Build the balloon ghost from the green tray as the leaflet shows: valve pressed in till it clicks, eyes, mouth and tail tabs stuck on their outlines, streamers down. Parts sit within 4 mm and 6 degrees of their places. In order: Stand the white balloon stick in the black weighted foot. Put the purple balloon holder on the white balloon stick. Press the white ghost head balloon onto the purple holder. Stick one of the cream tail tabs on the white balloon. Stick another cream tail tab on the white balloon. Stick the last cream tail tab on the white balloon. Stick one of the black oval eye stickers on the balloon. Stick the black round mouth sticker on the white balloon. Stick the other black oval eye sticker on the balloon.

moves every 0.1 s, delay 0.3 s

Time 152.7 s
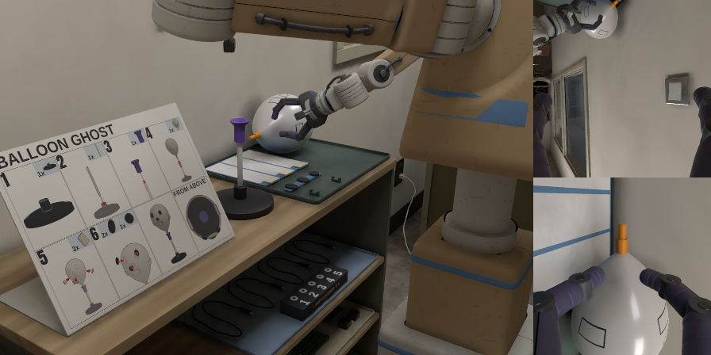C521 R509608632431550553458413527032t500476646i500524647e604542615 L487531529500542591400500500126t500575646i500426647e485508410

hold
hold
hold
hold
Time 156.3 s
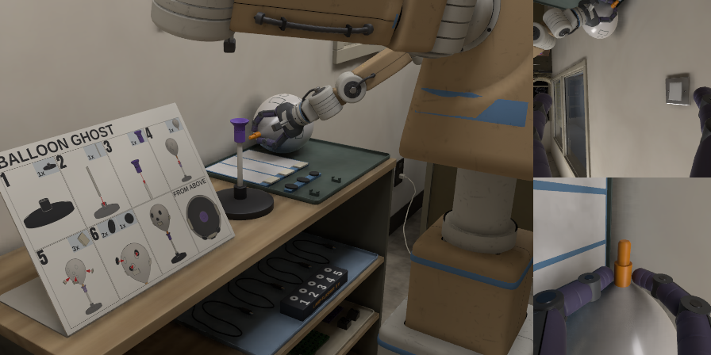C521 R497617641429550550458413527014t500485646i500516647e594548606 L487531530500542591400500500126t500575646i500426647e485508411

Rt500518491i500474487
Rt500523488i500468482
hold
Ri500468482
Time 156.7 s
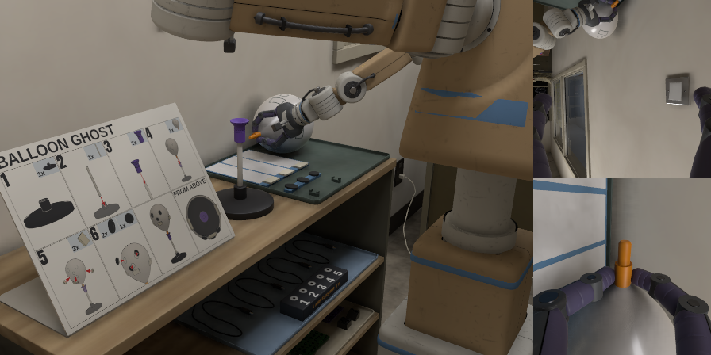C521 R497617641429550550458413527010t500487646i500514646e594548606 L487531530500542591400500500126t500575646i500426647e485508411

hold
hold
R502489499
R502480499
R502475500
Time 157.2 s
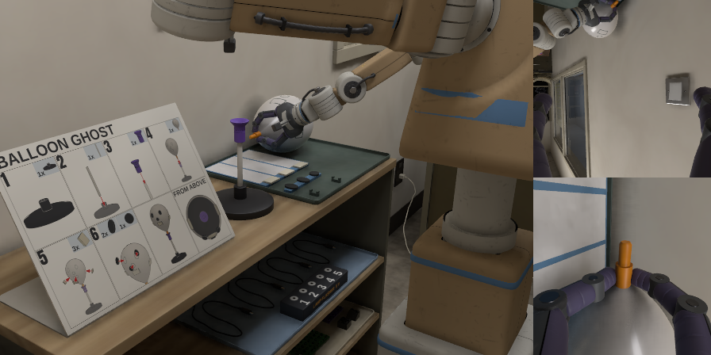C521 R497617641429550550458413527009t500488645i500513646e594548606 L487531530500542591400500500126t500575646i500426647e485508411

R502474500
R507474501502499500500
R514475501505497500500e514483515
R528478493513491500500e524482519
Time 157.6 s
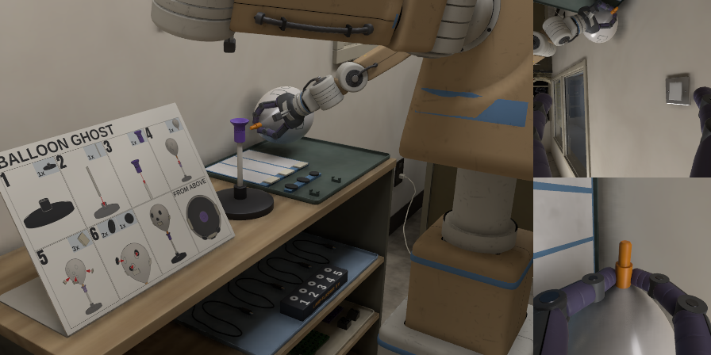C521 R497606640429550550458413526009t500488645i500513646e597543611 L487531530500542591400500500126t500575646i500426647e485508411

R539481482520485500500e531484519
R535481468523481500500e527490513
R522476458524480500500e519501506
R510472452525479501500e514512501
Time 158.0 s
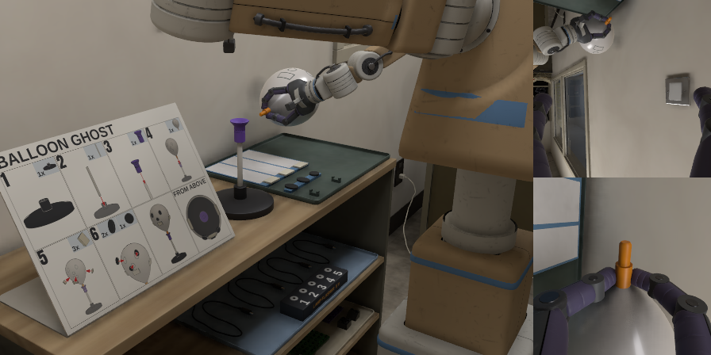C521 R507598637423541549455411505008t500488645i500513646e608535619 L487531530501542591400500501126t500575646i500426647e485508411

R501471450525478501500e510514499
R493470451525478502500e501509498
R488470451524478503500e493503497 L501498499
R485472452524478504500e491503496
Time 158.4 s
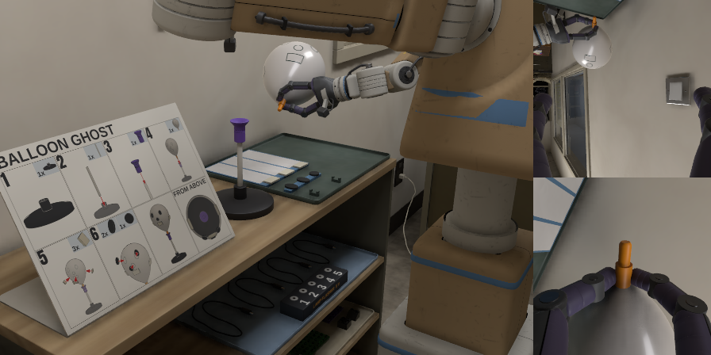C521 R512587617410527535460417461008t500488645i500513646e615537620 L487531530500542591400500500126t500575646i500426647e485508411

R483474454524478505500
R481476456523478506500
R479479461522478506500
R479483465522478507500
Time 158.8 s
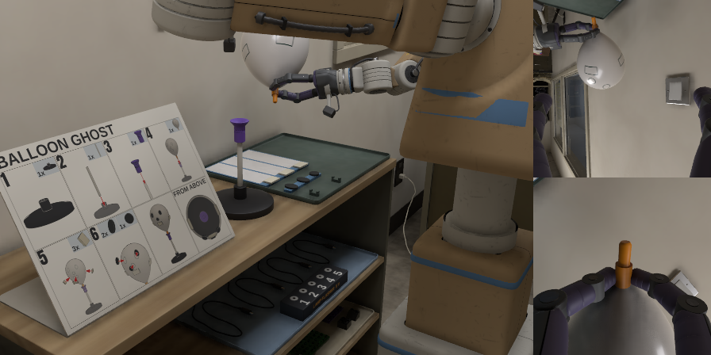C521 R505575596402514512482437425008t500488645i500513646e612537619 L487531530500542591400500500126t500575646i500426647e485508411

R480487469522478508500
R481492473521477508500
R482497478520477509500
R485506484519478510500
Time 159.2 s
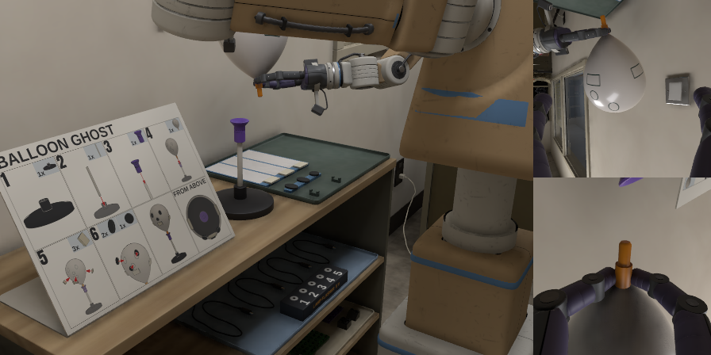C521 R496568580402505483515466407008t500488645i500513646e604534617 L487531529500542591400500500126t500575646i500426647e485508411

R488515489517480510500
R494522494510487506500
R500523498
R502514500
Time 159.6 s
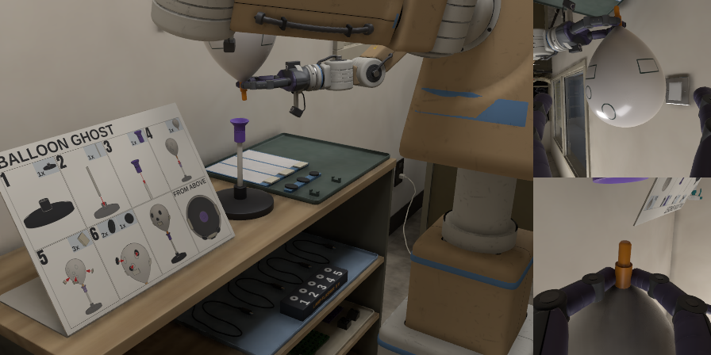C521 R488570571412501453547496412009t500488645i500513646e594536612 L487531529500542591400500500126t500575646i500426647e485508411

hold
hold
hold
hold
